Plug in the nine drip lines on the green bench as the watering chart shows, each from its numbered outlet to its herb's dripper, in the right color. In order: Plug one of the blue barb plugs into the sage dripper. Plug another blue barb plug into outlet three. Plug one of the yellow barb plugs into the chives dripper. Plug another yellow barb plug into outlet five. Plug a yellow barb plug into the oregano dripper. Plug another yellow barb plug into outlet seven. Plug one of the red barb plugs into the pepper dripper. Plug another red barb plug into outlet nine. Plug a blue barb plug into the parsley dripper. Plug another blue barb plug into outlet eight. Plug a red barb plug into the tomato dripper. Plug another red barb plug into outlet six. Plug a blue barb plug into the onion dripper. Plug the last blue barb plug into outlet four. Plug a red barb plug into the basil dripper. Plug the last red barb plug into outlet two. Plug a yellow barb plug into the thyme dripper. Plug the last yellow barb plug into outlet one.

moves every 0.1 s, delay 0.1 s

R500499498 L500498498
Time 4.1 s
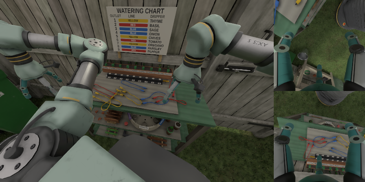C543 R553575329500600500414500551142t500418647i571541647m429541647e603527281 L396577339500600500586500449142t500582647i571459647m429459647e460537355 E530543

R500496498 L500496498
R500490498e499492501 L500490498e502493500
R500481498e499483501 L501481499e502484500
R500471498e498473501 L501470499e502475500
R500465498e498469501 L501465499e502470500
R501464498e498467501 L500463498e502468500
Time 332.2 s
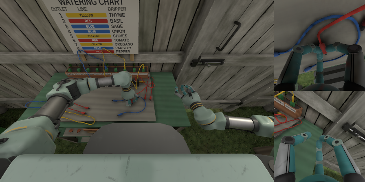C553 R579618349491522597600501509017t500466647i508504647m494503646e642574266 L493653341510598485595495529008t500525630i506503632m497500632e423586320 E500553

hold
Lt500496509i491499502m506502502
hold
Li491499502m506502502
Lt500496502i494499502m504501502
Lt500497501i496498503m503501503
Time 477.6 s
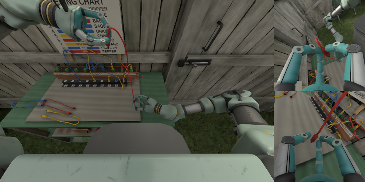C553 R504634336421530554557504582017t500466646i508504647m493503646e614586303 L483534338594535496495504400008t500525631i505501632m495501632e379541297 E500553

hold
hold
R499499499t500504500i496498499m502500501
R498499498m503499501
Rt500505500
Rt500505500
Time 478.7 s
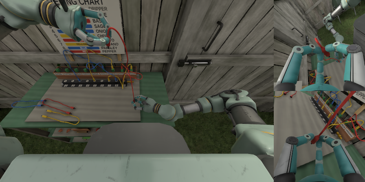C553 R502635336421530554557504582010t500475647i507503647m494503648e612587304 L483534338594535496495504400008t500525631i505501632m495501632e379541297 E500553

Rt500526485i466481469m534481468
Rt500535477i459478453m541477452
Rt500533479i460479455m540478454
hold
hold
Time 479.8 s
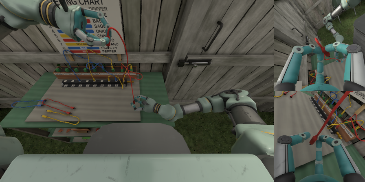C553 R502635336421530554557504582019t500462643i508503647m494502646e612587304 L483534338594535496495504400008t500525631i505501632m495501632e379541297 E500553

Rt500505503
Rt500510503
hold
Rt500503501
hold
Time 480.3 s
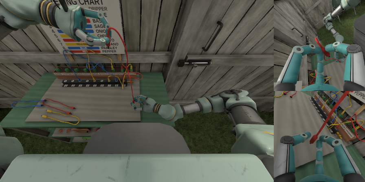C553 R502635336421530554557504582017t500466646i508504647m494503646e612587304 L483534338594535496495504400008t500525631i505501632m495501632e379541297 E500553

hold
hold
R500500497t500504500i496498500m503499501
R500500496t500505500
R500500495t500505500i496498499
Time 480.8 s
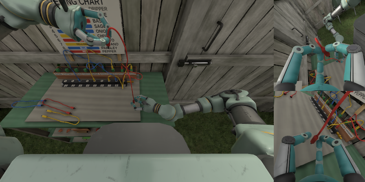C553 R502635336421530554557504582015t500468647i507504648m494503647e612587304 L483534338594535496495504400008t500525631i505501632m495501632e379541297 E500553

Rt500505500
Rt500505500
Rt500505500
Rt500505500
Rt500507497i488494493m511494493
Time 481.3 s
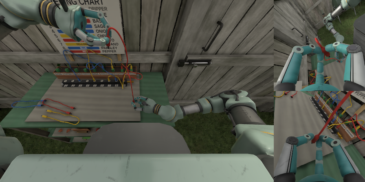C553 R502635335421530554557504582010t500475647i507503648m494503648e612587303 L483534338594535496495504400008t500525631i505501632m495501632e379541297 E500553

Rt500520490i472485478m528485478
Rt500532480i461478458m539478458
Rt500534478i459478452m541478452
hold
Ri459478453m540478453
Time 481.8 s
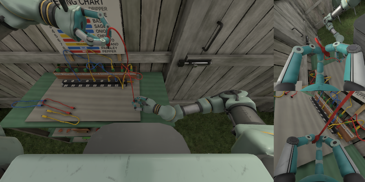C553 R502635335421530554557504582005t500479645i505501647m496501646e612587303 L483534338594535496495504400008t500525631i505501632m495501632e379541297 E500553

hold
hold
B500502500
B500509500
R500499499 B500518500
B500529500
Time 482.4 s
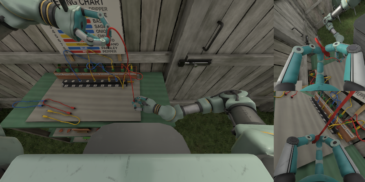C553 R502635335421530554557505582005t500479645i505501647m496501646e611587304 L483534338593535496495504400008t500525631i505501632m495501632e378541297 E500553

B500538500
B499547500
B499553500
B500559500
B500563500
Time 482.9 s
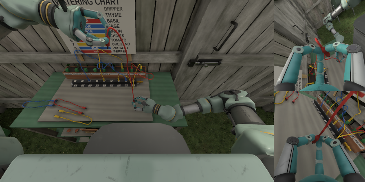C553 R502635335421530554557504582005t500479645i505501647m496501646e615587304 L483534338594535497495504400008t500525631i505501632m495501632e381541297 E500553

B500566499
B499567499
B499566500
B499564500
B500560500
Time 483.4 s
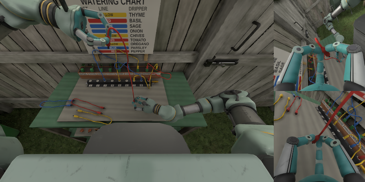C553 R503635335421530554557504582005t500479645i505501647m496501646e616587303 L483534338594535496495504400008t500525631i505501632m495501632e383541297 E500553

B500555500
B500548500
B500540500
B500531500
B500522500
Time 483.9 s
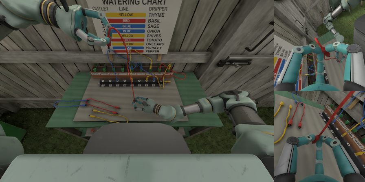C553 R503635335421530554558504582005t500479645i505501647m496501646e616587303 L484534338594535496495504400008t500525631i505501632m495501632e382541298 E500553

B500512500
hold
hold
hold
hold
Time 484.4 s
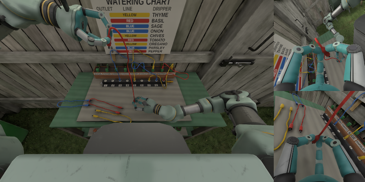C553 R503635335421530554558504582005t500479645i505501647m496501646e613587303 L484534338594535496495504400008t500525631i505501632m495501632e379541298 E500553

hold
hold
hold
hold
hold
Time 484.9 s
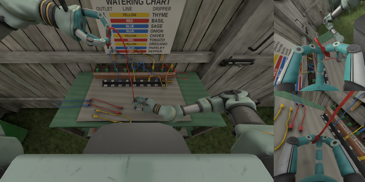C553 R503635335421530554557504582005t500479645i505501647m496501646e613587303 L483534338594535497495504400008t500525631i505501632m495501632e379541297 E500553

R503489504499504502500 L501511502497499500500
R505479512498509504500 L498525507494497500500
R508471525497518506500 L495543515492492496500
R512470538497525506500 L493555522493487492500
R515474549497530504500 L491562528495481488500
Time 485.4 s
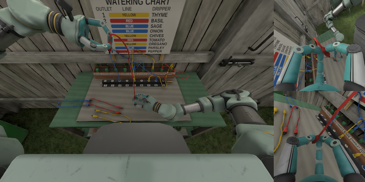C553 R504629340426528561565508575005t500479645i505501647m496501646e612586304 L482542341594533498499498400008t500525631i505501632m495501632e378544297 E500553

R517480556498533502500 L490563533497475486500e486545478
R518487560498534500500 L489560537500471485500e488541478
R519493562499535498500 L489556539502467486500t500491495i480507481m520508482
R518499563500535495500 L489550540504466489500t500489494i478508478m522509479
R517505562501535493500 L491542538505467492500t500487493i476510475m524510476
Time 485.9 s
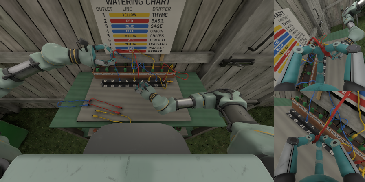C553 R511624363457529586590511541005t500479645i505502647m496501646e606589307 L479565356594516530531493405008t500525631i505502632m495501632e373560289 E500553

R515511560501533492500 L492531532505472494500t500486492i475510473m525510474
R513516555501530491500 L494522527505476496500i475510474
R511520546501524493500 L494518526505478498500
R509522537500517494500 L493518530506476501500
R507521526500510496500 L491520539506472503500t500487493
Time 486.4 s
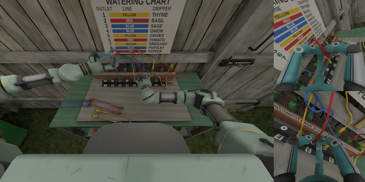C553 R518629385496530595600501504005t500479645i505502647m496502646e589597312 L476577369579507561562494421007t500525631i505501632m495501632e374558290 E500553

R506519518500505498500 L489521547507469505500
R505514511 L488518547506473506500
R504509506 L489512542504481505500
R502504503 L493506528
R501501500 L496501515501495502500
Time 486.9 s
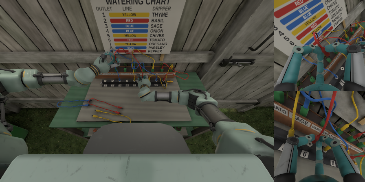C553 R520635391503531595600499497005t500479645i505502647m496502646e582599313 L471584386555505583583503445007t500525631i505501632m495501632e382554301 E500553

hold
hold
hold
hold
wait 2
L502498499
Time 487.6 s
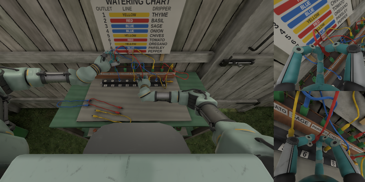C553 R520636391503531595600499497005t500479645i505502647m496502646e582599313 L470584389553506585585504447007t500525631i505501632m495501632e384554303 E500553

L503498499
hold
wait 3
R498502498501500500500
R495505498502501501500
R495508499
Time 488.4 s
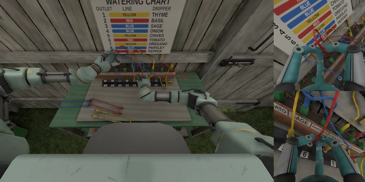C553 R520636392503530595600499497005t500479645i505502647m496502646e582599313 L471584389553506585585504447007t500525631i505501632m495501632e384554304 E500553

R498508501
R500507501501500500500
R501506499
hold
hold
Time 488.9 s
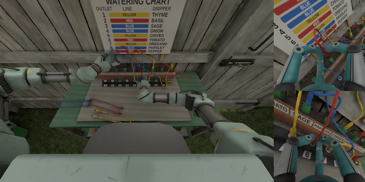C553 R519639392503529596600499497005t500479645i505502647m496502646e580601312 L471584389553506585585504447007t500525631i505501632m495501632e384554304 E500553

Rt500532480
hold
hold
hold
R501502499
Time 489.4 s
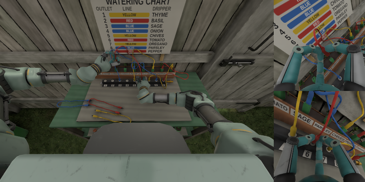C553 R519639392503528596600499497005t500479645i505502647m496502646e580601312 L471584389553506585585504447007t500525631i505501632m495501632e384554304 E500553

R501504499
hold
hold
R501503499
hold
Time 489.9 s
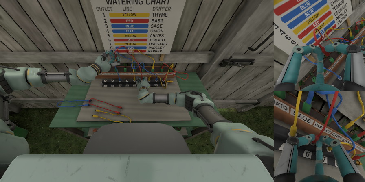C553 R519640392503528596600499497004t500479645i506501647m497502646e580601313 L471584389553505585585504447007t500525631i505501632m495501632e385554304 E500553

hold
R501501499m539478454
R501499499
hold
L501498499
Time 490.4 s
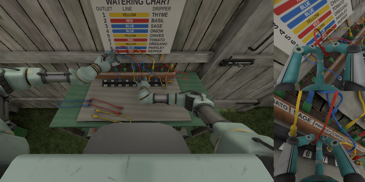C553 R518640392503528596600499497004t500479645i506501647m496502646e579601312 L471584389553506585585504447007t500525631i505501632m495501632e385554304 E500553

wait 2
Rt500497498i487494491m512493490
Rt500480499i501503500m498502499
Rt500482498
Rt500480498
Rt500497501
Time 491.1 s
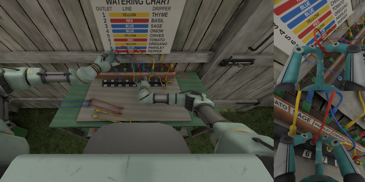C553 R519640392503529596600499497017t500464644i507502647m494502646e579601312 L470584389553506585585504447007t500525631i505501632m495501632e384554304 E500553

Rt500505503
Rt500509503
hold
Rt500503501
hold
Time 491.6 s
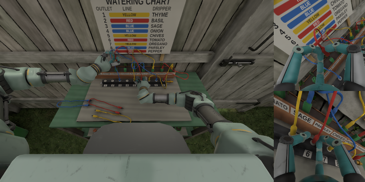C553 R518640392503529596600499497018t500465646i507504647m493504646e579601312 L471584389553506585585504447007t500525631i505501632m495501632e384554304 E500553

hold
hold
R502498499496502501500
R504497500490504502500
R504495501480507504500
R503494501471510505500
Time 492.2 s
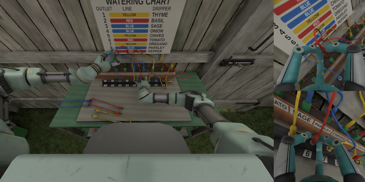C553 R519640392505532595600500495017t500466647i507504647m493504646e579601312 L470584389553506585585504447007t500525631i505501632m495501632e384554304 E500553

R501493501464513507500
R499493501460514507500
R498494500459514508500
R496494500460513508500
R496494500466511507500
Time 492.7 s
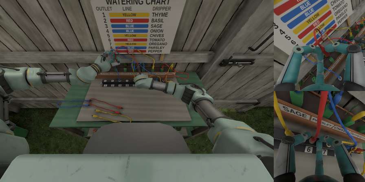C553 R520640393514569571598502479017t500466647i507504647m493504646e574593318 L470584389553506585585504447007t500525631i505501632m495501632e384554304 E500553

R496495500473509506500
R497496499482506504500
hold
hold
R501498498499500501500
